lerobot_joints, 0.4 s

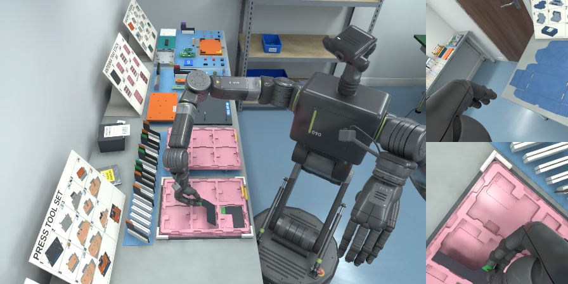R joints 104 57 -122 83 112 -71 75, 456 -321 85, -42 63 -66, 38 -54 -75, 0, tips 15 41 124, 23 52 125, 6 53 124, -10 43 56, -22 42 51. L joints 109 18 -52 57 56 -104 28, 607 165 487, 0 0 -100, -100 0 0, 96, tips 15 12 123, 21 -106 124, 4 -106 125, -13 -107 122, -28 -104 102. Torso joints 292. Base. Camera 1109 106 1095, -64 -37 -67, -53 85 4
{"right_j1.pos": 104.1, "right_j2.pos": 56.6, "right_j3.pos": -121.8, "right_j4.pos": 83.2, "right_j5.pos": 111.9, "right_j6.pos": -71.2, "right_j7.pos": 74.7, "right_grip.pos": 0, "right_thumb_x.pos": 14.6, "right_thumb_y.pos": 41.2, "right_thumb_z.pos": 123.7, "right_index_x.pos": 23.3, "right_index_y.pos": 52.1, "right_index_z.pos": 125.3, "right_middle_x.pos": 6.4, "right_middle_y.pos": 52.9, "right_middle_z.pos": 124.4, "right_ring_x.pos": -9.8, "right_ring_y.pos": 42.7, "right_ring_z.pos": 56.0, "right_little_x.pos": -22.0, "right_little_y.pos": 42.1, "right_little_z.pos": 50.7, "left_j1.pos": 109.4, "left_j2.pos": 17.7, "left_j3.pos": -51.9, "left_j4.pos": 56.6, "left_j5.pos": 55.8, "left_j6.pos": -103.7, "left_j7.pos": 28.2, "left_grip.pos": 100, "left_thumb_x.pos": 15.1, "left_thumb_y.pos": 12.0, "left_thumb_z.pos": 123.1, "left_index_x.pos": 21.1, "left_index_y.pos": -105.7, "left_index_z.pos": 124.2, "left_middle_x.pos": 4.0, "left_middle_y.pos": -106.2, "left_middle_z.pos": 125.3, "left_ring_x.pos": -12.5, "left_ring_y.pos": -106.9, "left_ring_z.pos": 121.5, "left_little_x.pos": -28.1, "left_little_y.pos": -104.4, "left_little_z.pos": 102.2, "t1.pos": 291.5, "forward.pos": 0.0, "left.pos": 0.0, "turn_left.pos": 0.0}

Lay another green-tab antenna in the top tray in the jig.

{"right_j1.pos": 101.6, "right_j2.pos": 53.5, "right_j3.pos": -121.5, "right_j4.pos": 78.4, "right_j5.pos": 113.8, "right_j6.pos": -73.8, "right_j7.pos": 72.1, "right_grip.pos": 0, "right_thumb_x.pos": 16.7, "right_thumb_y.pos": 52.3, "right_thumb_z.pos": 119.2, "right_index_x.pos": 21.7, "right_index_y.pos": 45.3, "right_index_z.pos": 122.6, "right_middle_x.pos": 5.5, "right_middle_y.pos": 48.6, "right_middle_z.pos": 122.1, "right_ring_x.pos": -9.9, "right_ring_y.pos": 43.0, "right_ring_z.pos": 55.9, "right_little_x.pos": -21.6, "right_little_y.pos": 42.1, "right_little_z.pos": 50.7, "left_j1.pos": 109.4, "left_j2.pos": 17.7, "left_j3.pos": -51.9, "left_j4.pos": 56.7, "left_j5.pos": 55.9, "left_j6.pos": -103.7, "left_j7.pos": 28.3, "left_grip.pos": 100, "left_thumb_x.pos": 15.1, "left_thumb_y.pos": 12.0, "left_thumb_z.pos": 123.1, "left_index_x.pos": 21.1, "left_index_y.pos": -105.7, "left_index_z.pos": 124.2, "left_middle_x.pos": 4.0, "left_middle_y.pos": -106.2, "left_middle_z.pos": 125.3, "left_ring_x.pos": -12.5, "left_ring_y.pos": -106.9, "left_ring_z.pos": 121.5, "left_little_x.pos": -28.1, "left_little_y.pos": -104.4, "left_little_z.pos": 102.2, "t1.pos": 291.5, "forward.pos": 0.0, "left.pos": 0.0, "turn_left.pos": 0.0}
